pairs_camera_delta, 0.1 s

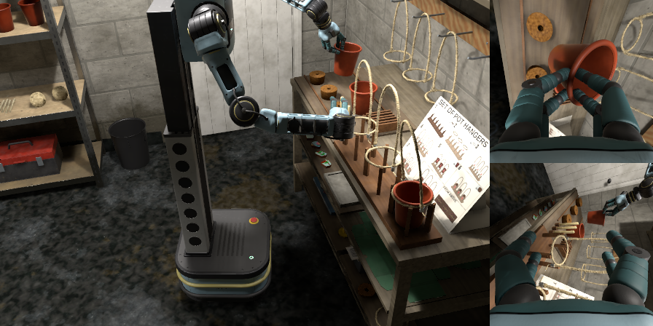R 312 -163 1753, 5 -24 97, 14 -96 -24, 100, tips 19 -58 131, 19 58 131, -19 58 131, -19 -58 131. L 397 -491 2169, 49 58 65, 78 -63 -3, 2, tips 18 11 130, 19 -8 130, -19 -8 130, -19 9 131. Base. Camera 1931, -7 -81 -59

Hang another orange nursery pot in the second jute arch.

R: position x=+0 y=+0 z=+0 grip=+1 thumb thumb_x=+0 thumb_y=+0 thumb_z=+0 index index_x=+0 index_y=+0 index_z=+0 middle middle_x=+0 middle_y=-1 middle_z=+0 ring ring_x=+0 ring_y=+1 ring_z=+0 | L: position x=-28 y=+30 z=-56 rotation rx=+0.2 ry=+2.8 rz=+2.1 grip=-2 thumb thumb_x=+0 thumb_y=-4 thumb_z=-1 index index_x=+0 index_y=+6 index_z=-3 middle middle_x=+0 middle_y=+7 middle_z=-3 ring ring_x=+0 ring_y=-8 ring_z=-3 | base forward=+0 left=+0 turn_left=+0.0
